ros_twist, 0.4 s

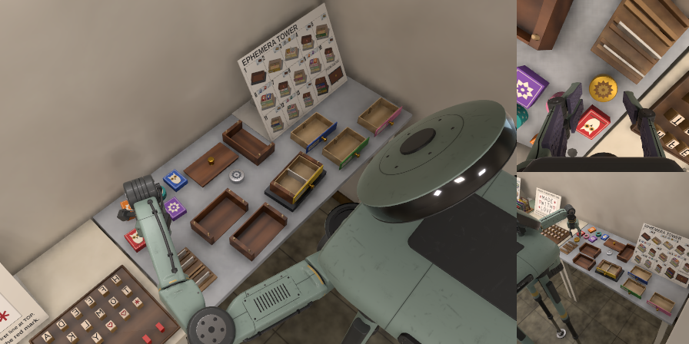R 661 234 859, 0 0 -100, -55 83 0, 59. Base. Camera 56 503 2005, 39 -44 -81, -74 -67 0

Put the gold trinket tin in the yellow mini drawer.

twist: {linear: {x: -0.002, y: 0.001, z: -0.058}, angular: {x: 0.02, y: 0.02, z: 0.00}}
gripper: {position: 0.043}
cmd_vel: {linear: {x: 0.000, y: 0.000}, angular: {z: 0.000}}
